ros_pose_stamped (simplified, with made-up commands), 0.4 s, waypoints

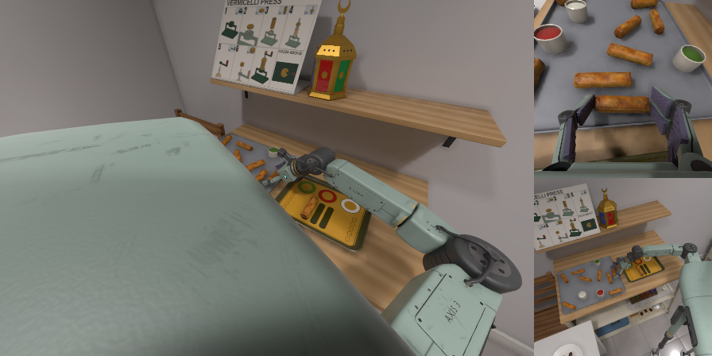R 509 518 30, -18 70 -69, 94 33 9, 86. Base. Head 58 42. Camera 200 70 514, 39 63 -67, 85 -53 0
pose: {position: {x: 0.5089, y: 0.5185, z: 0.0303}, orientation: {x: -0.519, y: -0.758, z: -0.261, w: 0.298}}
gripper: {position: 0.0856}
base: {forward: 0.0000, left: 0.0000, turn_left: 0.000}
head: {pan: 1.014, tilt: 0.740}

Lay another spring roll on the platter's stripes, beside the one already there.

pose: {position: {x: 0.5087, y: 0.5174, z: 0.0435}, orientation: {x: -0.519, y: -0.758, z: -0.260, w: 0.298}}
gripper: {position: 0.0830}
base: {forward: -0.0001, left: 0.0002, turn_left: 0.000}
